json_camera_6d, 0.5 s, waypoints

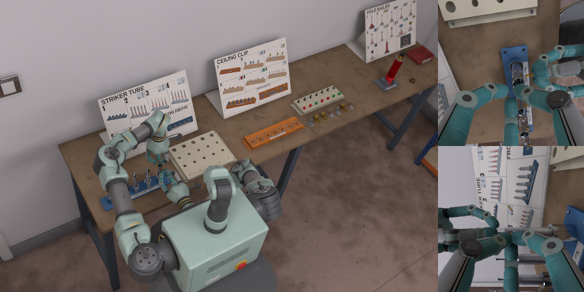R -221 111 1906, -52 -71 48, -52 71 47, 0, tips 0 -6 146, 8 4 146, -7 4 146. L -251 57 1897, -11 62 78, 80 52 -30, 9, tips 0 13 146, 11 -6 146, -11 -6 147. Base. Camera 1687, 11 -62 -78
{"right": {"position": [-0.221, 0.111, 1.906], "rotation": [0.673, 0.006, 0.740, -0.525, 0.709, 0.472], "gripper": 0.000, "thumb": [0.000, -0.006, 0.146], "index": [0.008, 0.004, 0.146], "middle": [-0.007, 0.004, 0.146]}, "left": {"position": [-0.251, 0.057, 1.897], "rotation": [0.586, -0.589, 0.556, 0.802, 0.518, -0.296], "gripper": 0.009, "thumb": [0.000, 0.013, 0.146], "index": [0.011, -0.006, 0.146], "middle": [-0.011, -0.006, 0.147]}, "base": [0.000, 0.000, 0.000]}

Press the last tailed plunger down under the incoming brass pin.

{"right": {"position": [-0.224, 0.107, 1.908], "rotation": [0.672, 0.006, 0.740, -0.525, 0.709, 0.471], "gripper": 0.000, "thumb": [0.000, -0.002, 0.144], "index": [0.002, 0.002, 0.143], "middle": [-0.001, 0.001, 0.144]}, "left": {"position": [-0.252, 0.058, 1.898], "rotation": [0.586, -0.590, 0.556, 0.802, 0.519, -0.296], "gripper": 0.011, "thumb": [0.000, 0.014, 0.147], "index": [0.011, -0.007, 0.147], "middle": [-0.011, -0.007, 0.147]}, "base": [0.000, 0.000, 0.000]}
